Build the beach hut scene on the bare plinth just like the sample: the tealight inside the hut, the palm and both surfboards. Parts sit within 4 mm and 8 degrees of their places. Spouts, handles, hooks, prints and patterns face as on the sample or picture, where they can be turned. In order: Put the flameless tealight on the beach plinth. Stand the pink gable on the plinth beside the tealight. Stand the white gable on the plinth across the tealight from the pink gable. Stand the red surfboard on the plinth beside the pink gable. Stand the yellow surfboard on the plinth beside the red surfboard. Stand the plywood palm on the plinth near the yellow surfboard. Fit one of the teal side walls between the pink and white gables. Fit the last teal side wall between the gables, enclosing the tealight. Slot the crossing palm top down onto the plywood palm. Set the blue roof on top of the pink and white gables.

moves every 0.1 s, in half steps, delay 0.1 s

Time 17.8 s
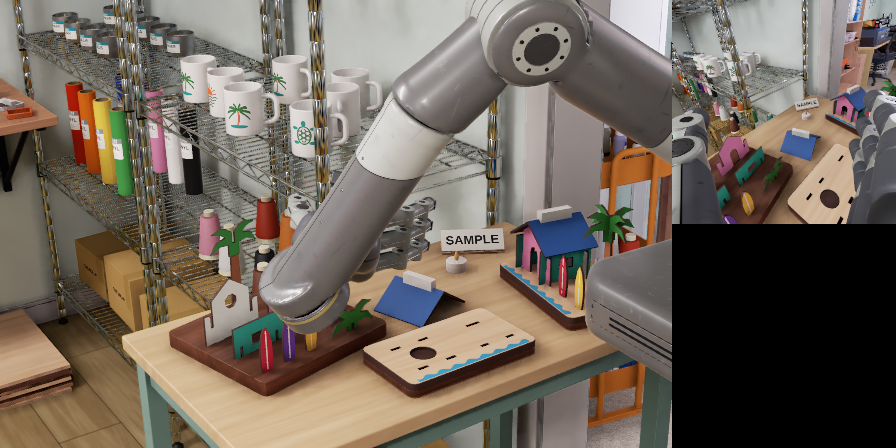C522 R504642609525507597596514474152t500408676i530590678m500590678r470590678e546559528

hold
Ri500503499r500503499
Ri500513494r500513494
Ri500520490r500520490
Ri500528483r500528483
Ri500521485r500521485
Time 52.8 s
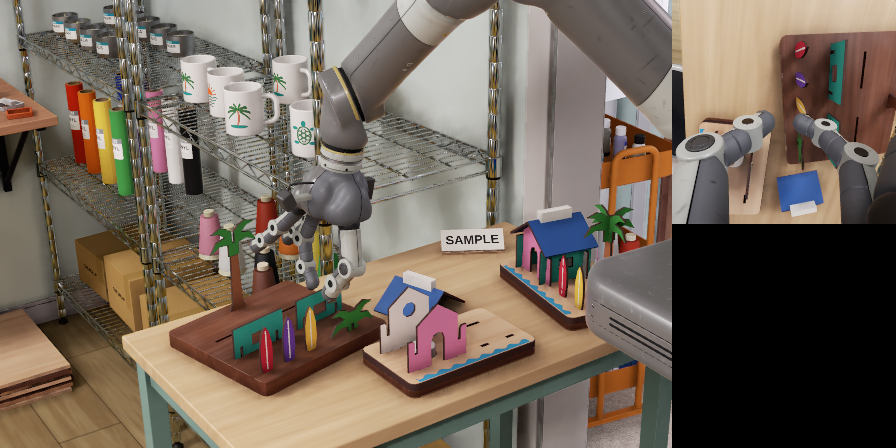C522 R485669613474596492438489577018t500478676i530623658m500520678r470624657e553544555

R436504485476494529500
R441512486478494526500
R450528487480494523500
R463546490486496519500
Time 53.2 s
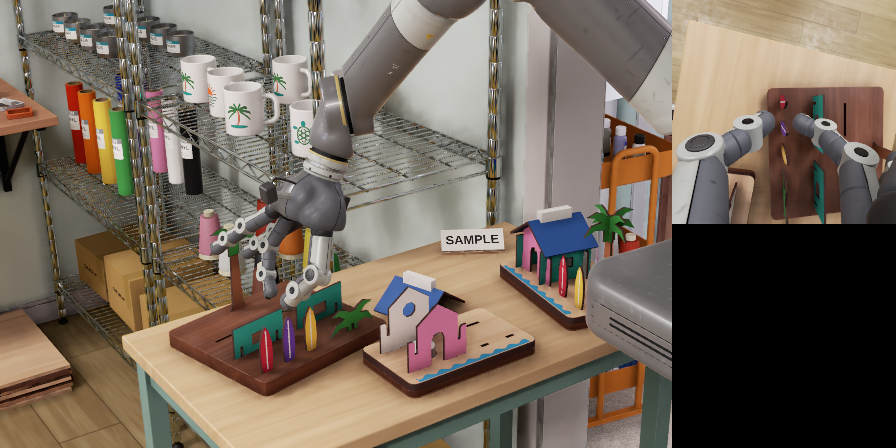C522 R473672610460589478436490576018t500478676i530625657m500520678r470624657e550547568

R479560494490498513500e469538532
R491562496
R498558496
R500540500
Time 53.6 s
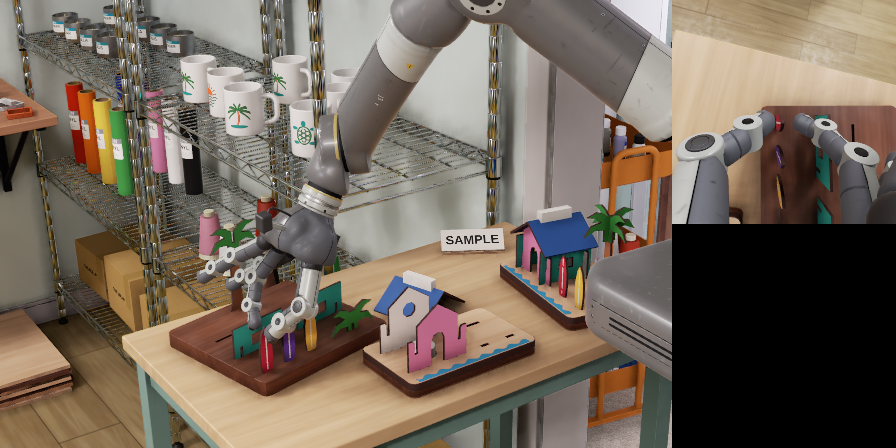C522 R470685609455586474435490576018t500478676i530625657m500520678r470624657e544555573

R502520501
R501508498
hold
hold
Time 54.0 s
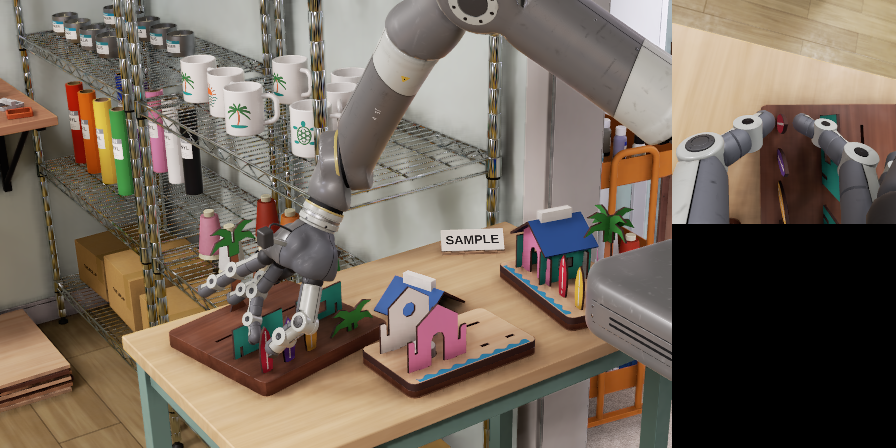C522 R470687609455585474436490576018t500478676i530625657m500520678r470624657e543556574

hold
R502502501t500505500m500496500
hold
R501502498m500496500
Rt500505500m500495500
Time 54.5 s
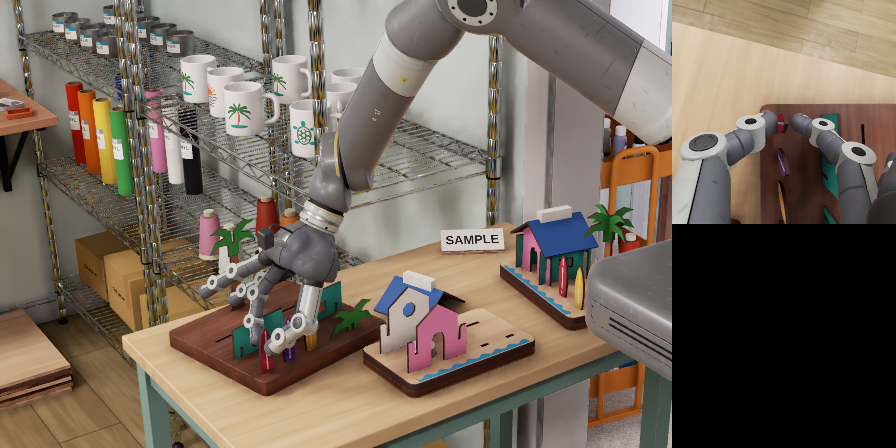C522 R470688609455585474436490576011t500482676i530625657m500516678r470624657e543557574

R500500500t500505500
Rt500505500m500495500
Rt500505500m500495500
Rt500505500m500495500
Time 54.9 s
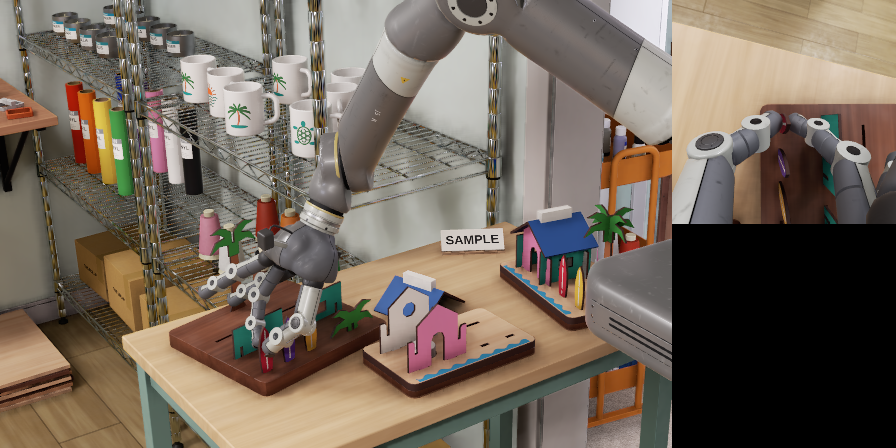C522 R470688609455585474436490576001t500487676i530625657m500512678r470624657e543557574

Rt500504498i500499501m500492497r500499500
Rt500513493i500494505m500478488r500494505
Rt500522487i500493506m500465478r500492506
Rt500524486i500492506m500464477r500492506
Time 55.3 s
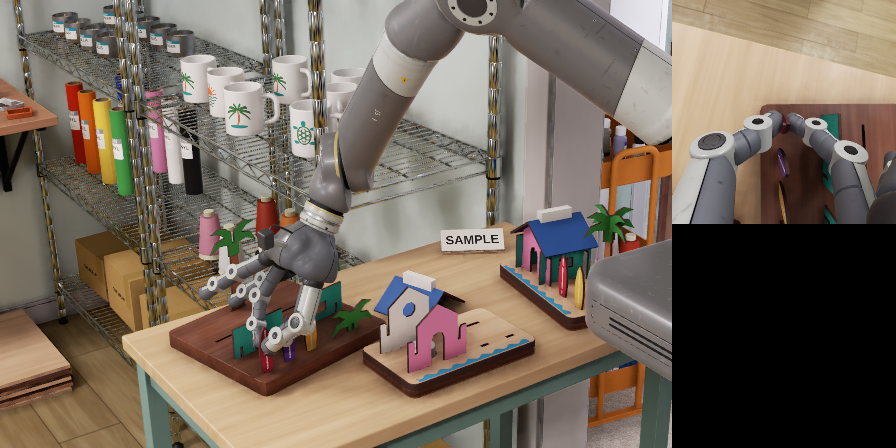C522 R470688609455585474436490576000t500489675i530620661m500510677r470619661e543557574

R500492500t500524487i500492506m500464478r500492506
R500482500i500492506r500492505
R502464501i500492505r500492505
R503444500i500492505r500492505
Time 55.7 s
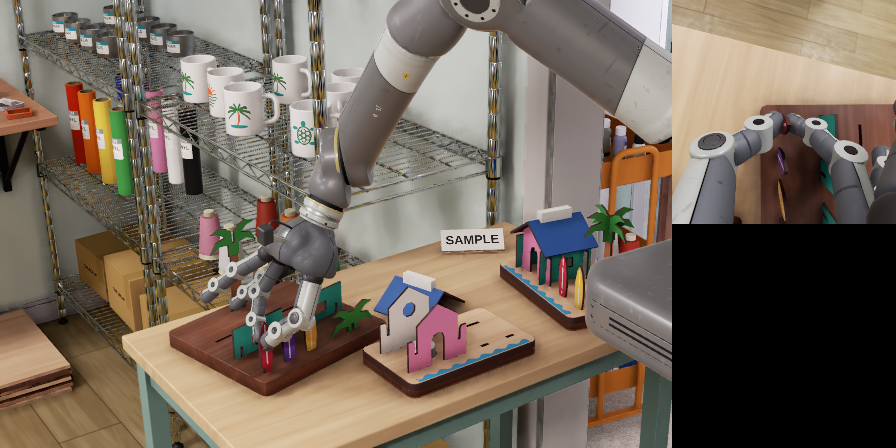C522 R470684609455585474436489576000t500489675i530611668m500510677r470609668e545554573

R506426499i500492505r500493504
R516418502i500492505r500493504e540456480
R537418508500502500500i500492505r500493504e549450482
R558426509498504499500i500493504r500494503
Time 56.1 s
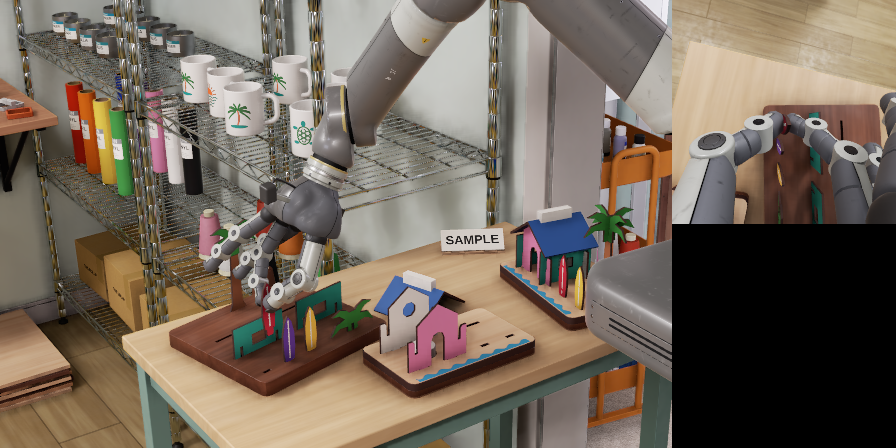C522 R476665610454585475437489577000t500489675i530600674m500510677r470600673e554544569

R580444513498506499500r500494503
R595466516500506500500
R601484518500506500500
R602494517498508499500e554468505
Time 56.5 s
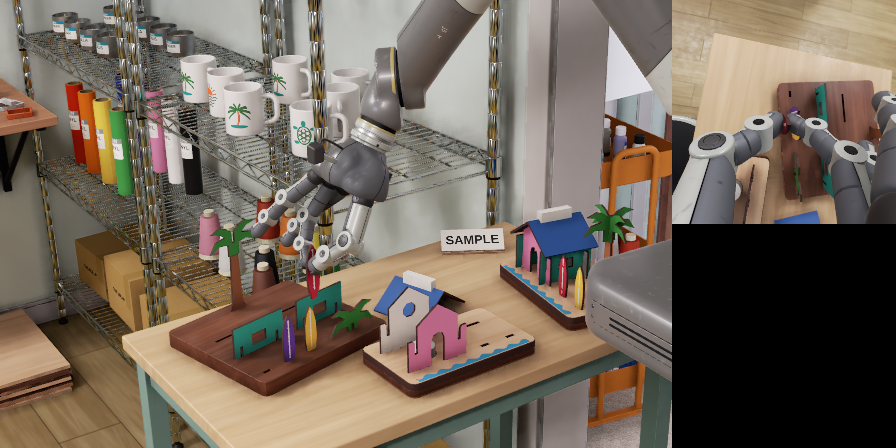C522 R494658613453585477440489580000t500489675i530597676m500510677r470596675e569532570

R603500519498508499500
R600502520498506499500
R596502525500506497500
R595504526500508497500
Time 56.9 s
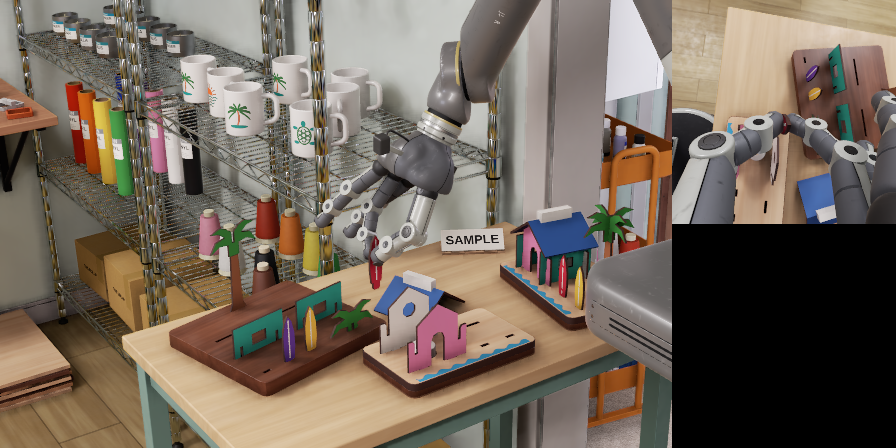C522 R516658618452585479445489583000t500489675i530597676m500510677r470595676e581527572

R597514527500508497500
R598526526498506499500e513498520
R594542518500506500500e495506526
R588556509501506498500
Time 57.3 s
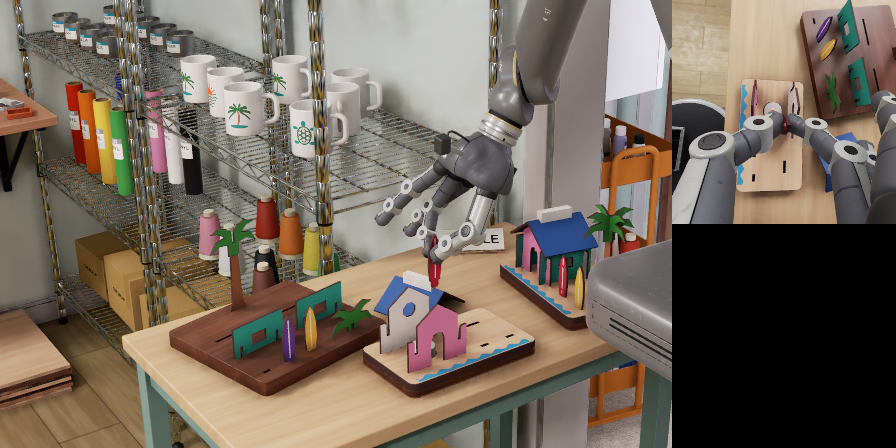C522 R537663623450585482450489586000t500489675i530597676m500510677r470595676e585526577

R577568500500506497500
R561572496
R535568496500502500500
R514556498
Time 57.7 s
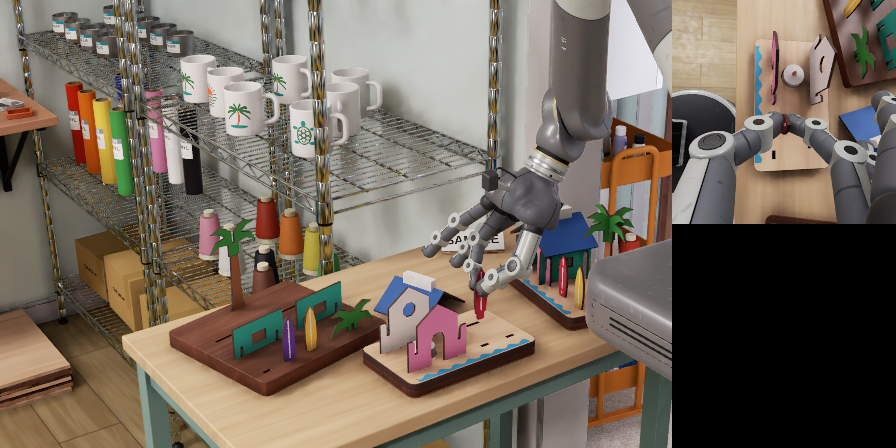C522 R550678623450585483453489587000t500489675i530597676m500510677r470595676e577532588

R506538499
R501520498
R500508500
hold
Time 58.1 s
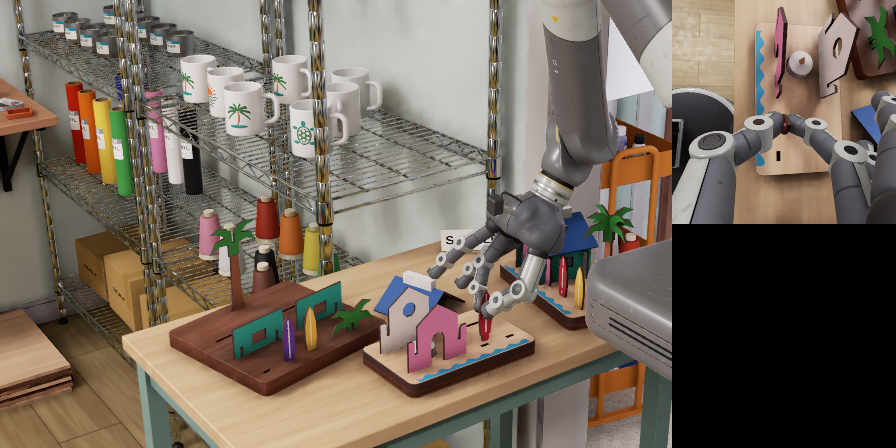C522 R551684622450585483453489587000t500489675i530597676m500510677r470595676e572536593

hold
hold
R501502498501500498500
R500506497503500500500e492502494
R500506497504500501500e491504496
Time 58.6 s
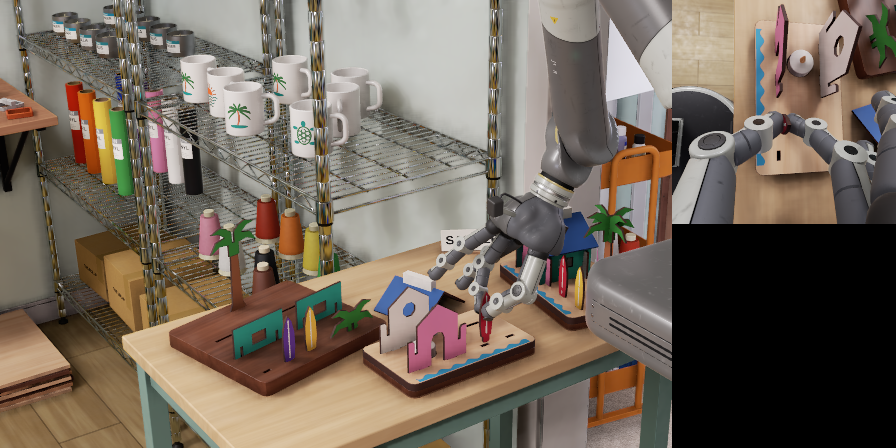C522 R551685622450585485453488587000t500489675i530597676m500510677r470595676e572537592

R500504497
R500504500
R502508501
R500510500
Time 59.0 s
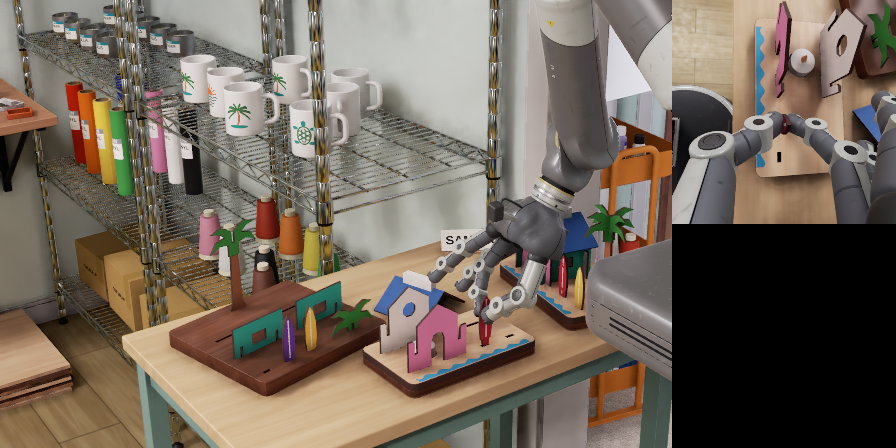C522 R551686622450586485453487587000t500489675i530597676m500510677r470595676e570538592

R500508500
R500508500
R500510500
R500512500
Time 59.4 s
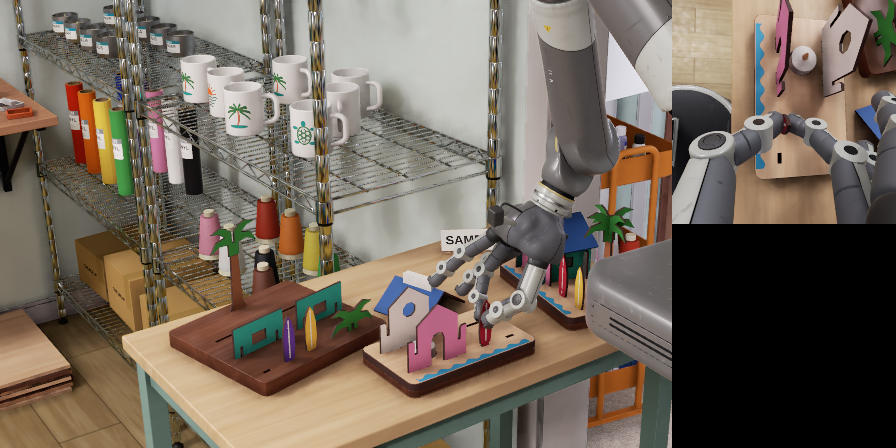C522 R551688622450585485453487587000t500489675i530597676m500510677r470595676e569539594

R500512500
R500510500
hold
hold
R500504500t500512495m500480491
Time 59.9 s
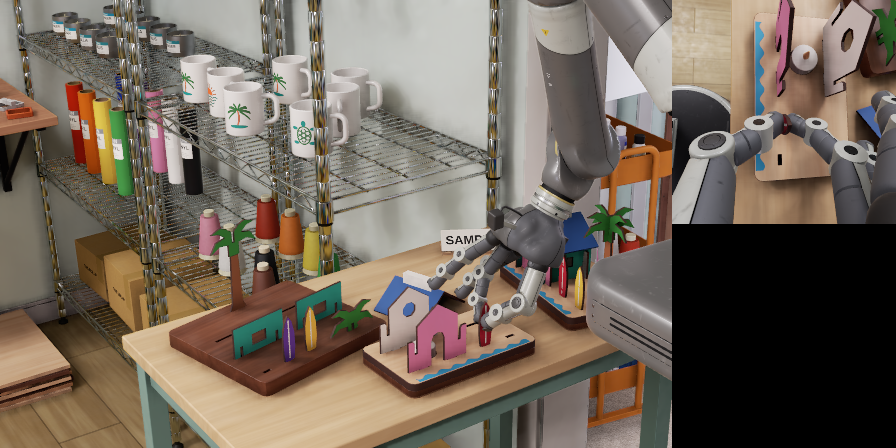C522 R551688622450585485453487587000t500490674i530597676m500510677r470595676e568540595

R500502500t500500501m500499500
R500502500t500499500m500501500
R500500500t500497500m500502500
R500496500t500496499m500502499
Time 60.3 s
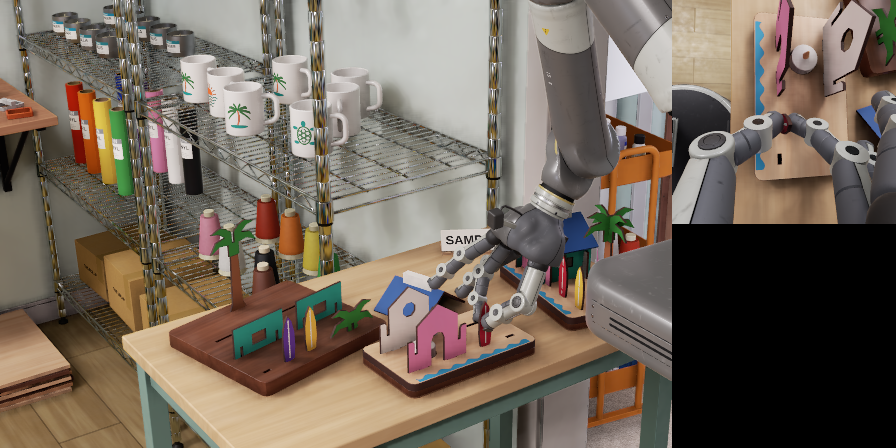C522 R551688622450585485453487587001t500488675i530597676m500512678r470595676e569540594

R500486500t500492500i500508496m500506500r500508496
R500466500t500492500i500516491m500507500r500518490
R497446500t500494501i500520487r500520488
R490432503i500517488m500502500r500518488
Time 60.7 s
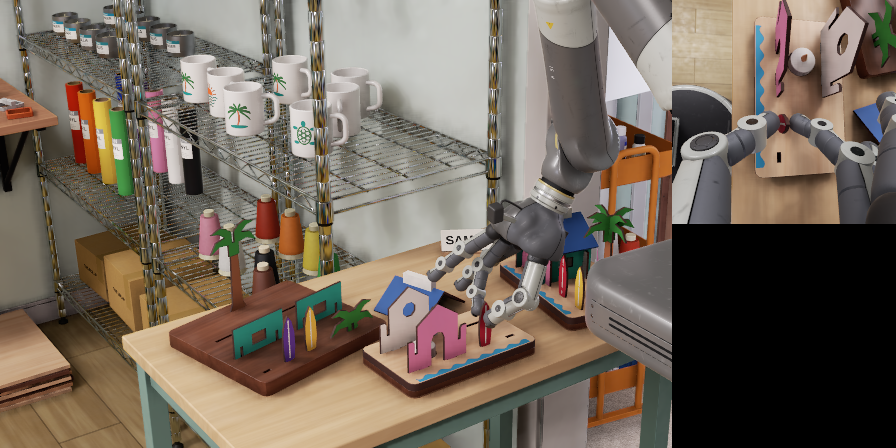C522 R551683622450585485453487587014t500481675i530608670m500518678r470607670e575534589

R478428506500498500500i500510492r500511492
R452438511500494500500i500508493r500508494
R425454514498494499500t500499500r500505496e500492467
R408474509498492499500e474506478
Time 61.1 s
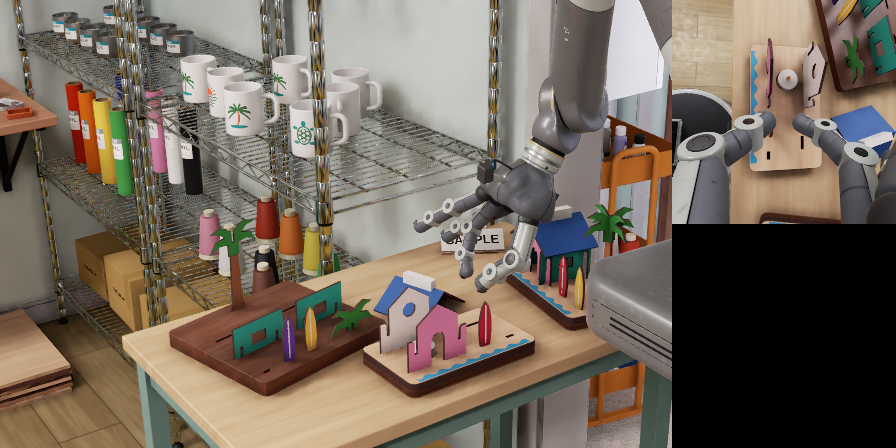C522 R543669624450585484451487586017t500479676i530622659m500519678r470622659e582527579

R404490498500490500500e462514487
R406496495500492500500r500501499e457518490
R408498493500492500500e456522492
R404500498500492500500e454526495
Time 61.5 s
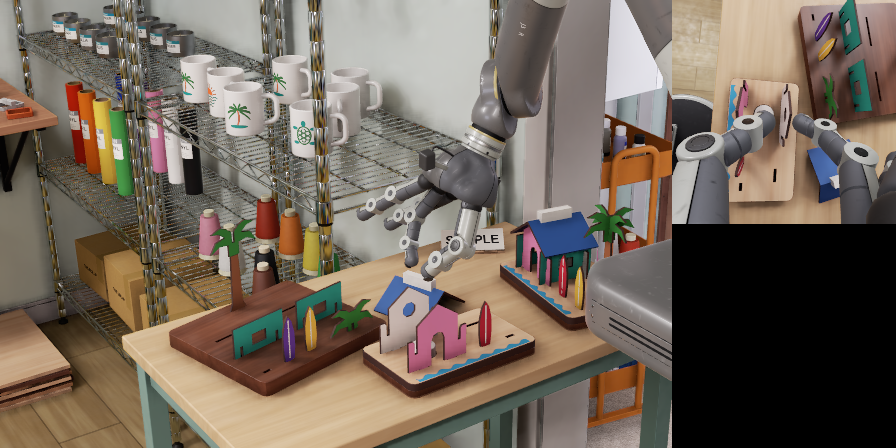C522 R520666623453586480444489582018t500478676i530624657m500519678r470624657e573531577

R402500501499492502500e450530497
R400502503499490502500
R403510503500492500500
R413524503502494501500
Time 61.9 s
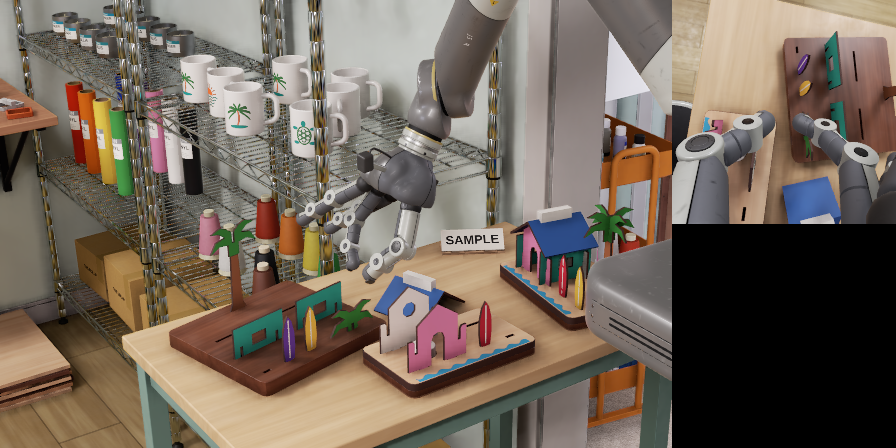C522 R500667624455586476439490579018t500478676i530624657m500519678r470625657e561539577

R428540503500494503500
R452556504
R475566504500498503500e458546516
R492562501502500501500
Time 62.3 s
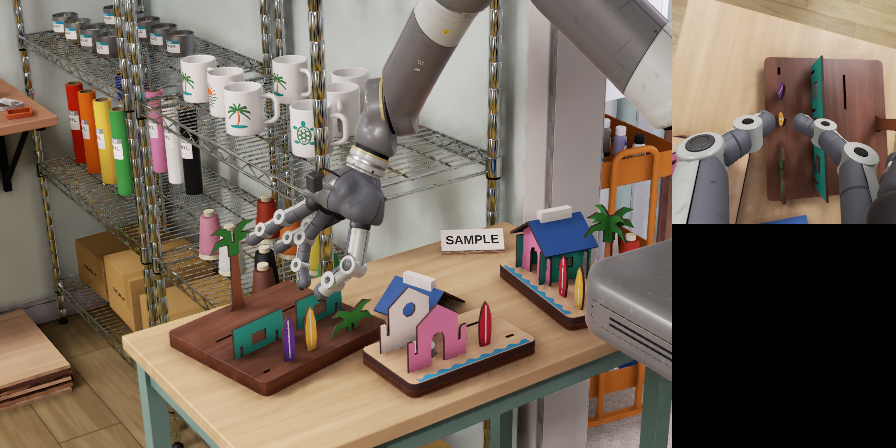C522 R486677624456586474436490576018t500478676i530624657m500519678r470625657e550550580

R500552500
R504536501
R503520502
hold
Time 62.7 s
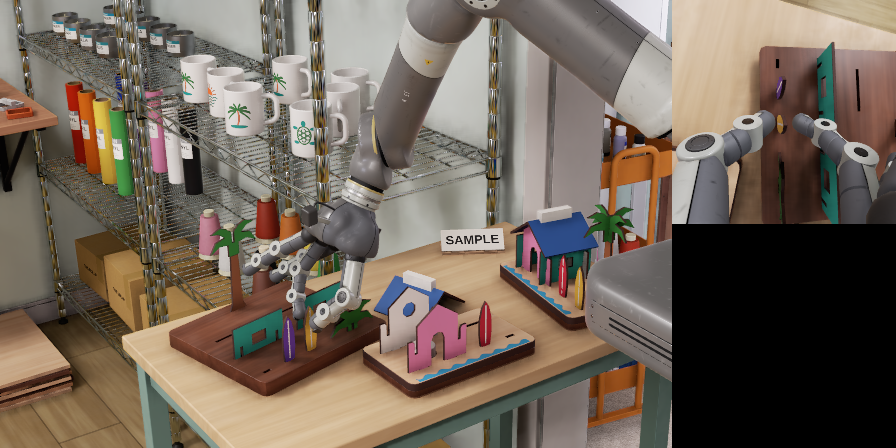C522 R486687624456586475436490576018t500478676i530624657m500519678r470625657e547554582

hold
hold
R500502500t500504500m500497500
R500504500m500496500
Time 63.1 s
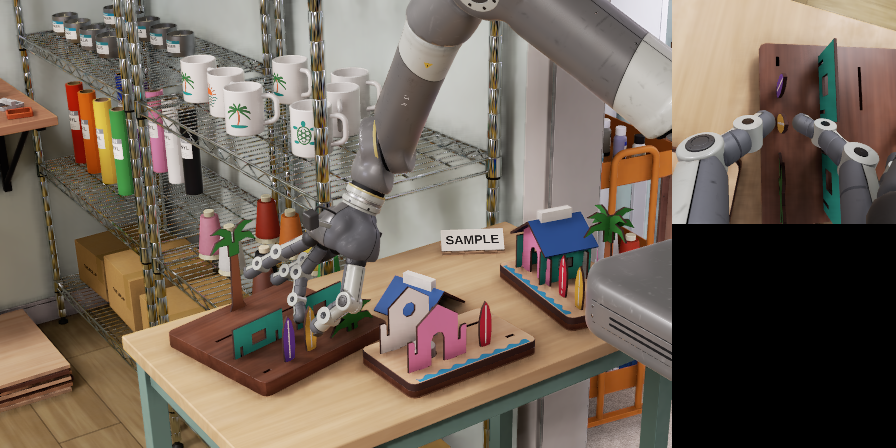C522 R486687624456586475436489576017t500479676i530624657m500519678r470625657e546555582

Rt500504500m500496500
Rt500504500m500496500
Rt500504500m500496500
Rt500504500m500496500
